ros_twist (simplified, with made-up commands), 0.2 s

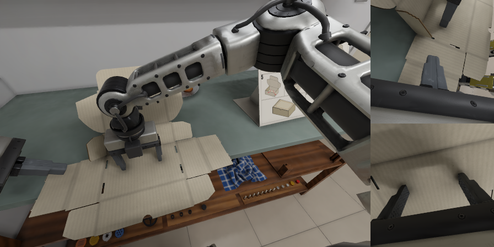R 373 48 15, 1 0 -100, 6 -100 0, 90. L 365 230 57, 14 -73 -67, -98 -19 0, 0. Base. Camera 120 -19 363, 72 -17 -67, -23 -97 0

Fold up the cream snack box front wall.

right_twist: {linear: {x: 0.000, y: 0.000, z: 0.000}, angular: {x: 0.00, y: 0.00, z: 0.00}}
right_gripper: {position: 0.090}
left_twist: {linear: {x: -0.272, y: 0.066, z: -0.032}, angular: {x: -0.42, y: -0.08, z: -0.23}}
left_gripper: {position: 0.000}
cmd_vel: {linear: {x: 0.000, y: 0.000}, angular: {z: 0.00}}
